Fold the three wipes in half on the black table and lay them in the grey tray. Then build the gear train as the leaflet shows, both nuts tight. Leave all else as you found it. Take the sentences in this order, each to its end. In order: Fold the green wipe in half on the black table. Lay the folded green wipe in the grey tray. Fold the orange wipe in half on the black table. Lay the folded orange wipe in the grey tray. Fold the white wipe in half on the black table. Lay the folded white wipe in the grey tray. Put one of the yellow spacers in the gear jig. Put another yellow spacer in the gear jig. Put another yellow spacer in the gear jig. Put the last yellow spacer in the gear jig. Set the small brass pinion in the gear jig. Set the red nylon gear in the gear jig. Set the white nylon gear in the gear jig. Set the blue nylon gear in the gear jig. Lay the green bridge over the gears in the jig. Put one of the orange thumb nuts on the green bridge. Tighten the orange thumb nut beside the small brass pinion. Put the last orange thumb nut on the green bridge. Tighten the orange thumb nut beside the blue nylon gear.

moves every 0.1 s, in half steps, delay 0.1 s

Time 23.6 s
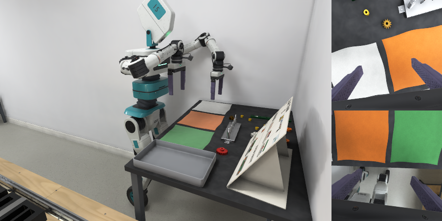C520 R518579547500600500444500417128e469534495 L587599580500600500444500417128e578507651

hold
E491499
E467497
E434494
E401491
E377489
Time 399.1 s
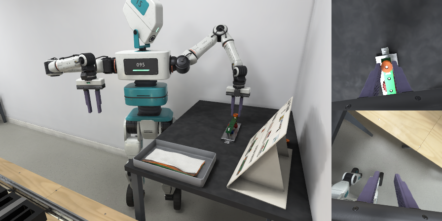C520 R407589498499600500400499509040e345536537 L606616534500600500586500449029e589497586

L500500500500534500500
L500500500500522500500
hold
hold
L500500500500514500500
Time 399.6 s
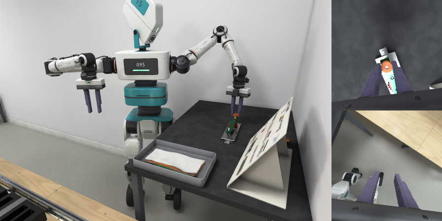C520 R407589498499600500400499509040e345536537 L606616534500600500575500434028e589498588

L500500500500528500500
L500500500500534500500
L500500500500534500500
L499500498500524500500
hold
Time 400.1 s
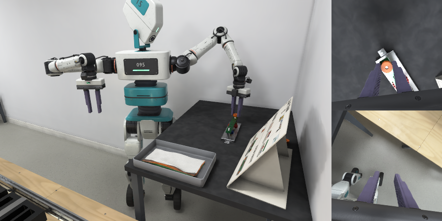C520 R407589498499600500400499509040e345536537 L606616534500600500559500419029e589499589

hold
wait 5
L500500500500502500514
hold
hold
hold
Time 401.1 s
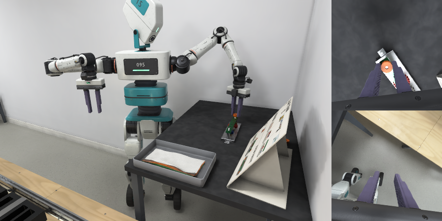C520 R407589498499600500400499509040e345536537 L606616534500600500558500418035e589499589

hold
hold
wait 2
L500480500e492498513
L500460500e486492521
L508462494499492498500e488490514
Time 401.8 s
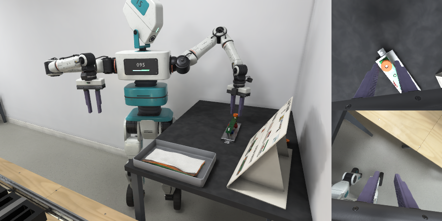C520 R407590498499600500400499509040e345536537 L606614534500600500557500418043e589499590

L519476486496482498505
L532486479493474498500
L537490472490468497500
L537496472488468497500
L534500472488468497497
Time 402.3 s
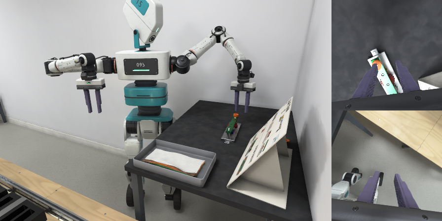C520 R407589498499600500400499509040e345536537 L613607529503600494573494432048e588498591

L532502473487468500500
L534502472484468499500
L536504471483468500500
L533504470481468502500
L534504469481468502500
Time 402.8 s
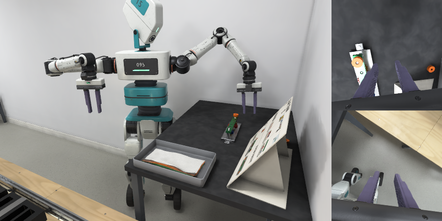C520 R407589498499600500400499509040e345536537 L623608521506598482590487459045e590500590

L536504468482468503500
L536506465481470504500
L538506461481472504500
L542506456482472506500
L543506448480470507500
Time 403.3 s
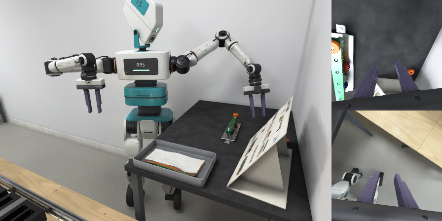C520 R407589498499600500400499509040e345536537 L633609512509594467598486489045e593505589

L546508438479470508500
L550510433479470508500
L547512433482472509500
L544512435483476508500
L535514444485480506500
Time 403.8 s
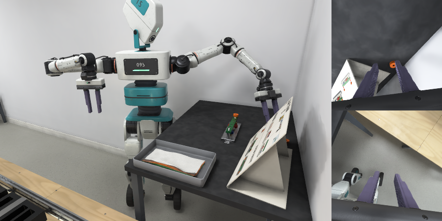C520 R407589498499600500400499509040e345536537 L645612494512588454598496518045e600515581

L527516452488484504500
L520518463493488500500
L514522472496492498500
L508528481
L505530486499498498500
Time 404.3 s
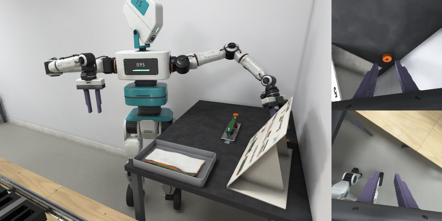C520 R407589498499600500400499509040e345536537 L651617484515584449596500529045e603523572

L504518492
hold
L501500502
hold
L500502500
L502512493500498500500
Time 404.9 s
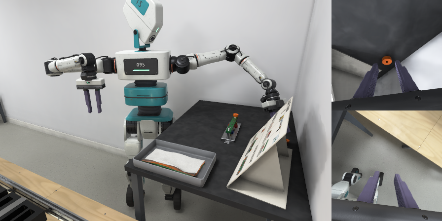C520 R407589498499600500400499509040e345536537 L652621482516584448595500530045e604525570

L504524485
L504528482
L505526486500498500500
L504520489
L504518489
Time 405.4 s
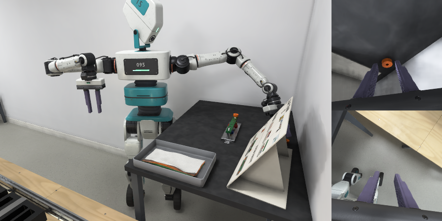C520 R407589498499600500400499509040e345536537 L653626479517584448595500531045e605529566

L503514490
L502512493
L502506496
hold
hold
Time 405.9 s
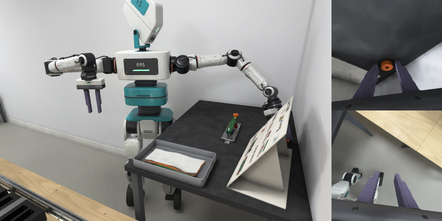C520 R407589498499600500400499509040e345536537 L653630477517584449595500531045e605533563

hold
L500500500500500500460
L500500500500500500460
L500500500500500500460
hold
L500500500500500500468
hold
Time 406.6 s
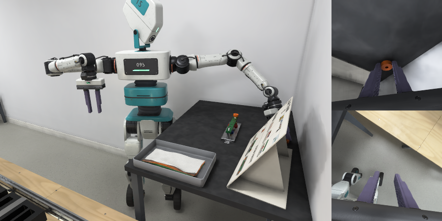C520 R407589498499600500400499509040e345536537 L653630477517584449595500531029e605533563

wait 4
L495480514
L490460530
L482450543500498500500
L474454549498496501500
L465458551501494502500e481442549
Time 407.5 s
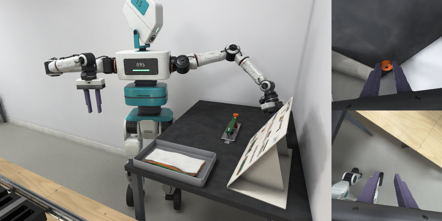C520 R407589498499600500400499509040e345536537 L651622484518584448594500533029e604525569

L459464548501490502500e476436535
L454468539500486500500
L453476530500482500500
L454480522501480502500
L454484519501478502500
